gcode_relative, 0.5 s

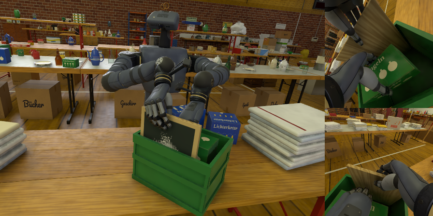R 763 -130 278, 43 29 -86, 68 -73 9, 6, tips 15 38 125, 24 59 125, 3 59 129, -13 60 122, -28 61 109. L 724 -44 195, 13 12 -98, -64 77 1, 93, tips 22 15 122, 21 -94 125, 3 -93 125, -13 -91 122, -28 -104 102. Camera 1346 -298 571, -90 22 -37, 21 98 7

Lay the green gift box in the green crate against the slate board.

T1 G91 G1 X0.0 Y0.1 Z0.0 A0.0 B0.0 C0.0 S0.0
T2 G91 G1 X6.7 Y-7.8 Z-98.1 A0.0 B0.0 C0.0 S78.6
